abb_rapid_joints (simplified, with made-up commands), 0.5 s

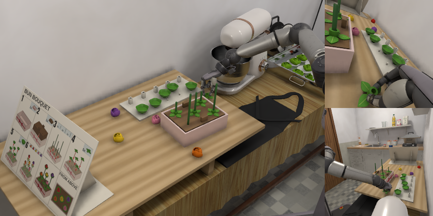R joints 63 101 87 87 -43 -26 -21, 398 -497 152, 12 35 -93, 95 -31 0, 5, tips 13 27 104, 13 52 106, 5 37 54, -8 34 49. Torso joints 701. Base. Camera 870 934 1167, -15 -79 -59, -99 17 2
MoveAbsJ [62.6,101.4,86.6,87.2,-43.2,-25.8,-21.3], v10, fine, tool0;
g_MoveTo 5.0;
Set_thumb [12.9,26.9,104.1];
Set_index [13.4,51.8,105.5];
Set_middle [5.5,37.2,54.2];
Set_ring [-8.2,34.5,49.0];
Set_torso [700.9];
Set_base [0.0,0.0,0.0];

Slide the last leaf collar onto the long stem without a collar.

MoveAbsJ [72.7,85.3,100.0,70.5,-54.2,-55.2,-23.7], v300, fine, tool0;
g_MoveTo 0.0;
Set_thumb [13.3,34.4,102.2];
Set_index [14.3,44.8,103.8];
Set_middle [5.5,37.7,54.1];
Set_ring [-8.2,34.4,49.0];
Set_base [0.1,0.1,0.0];
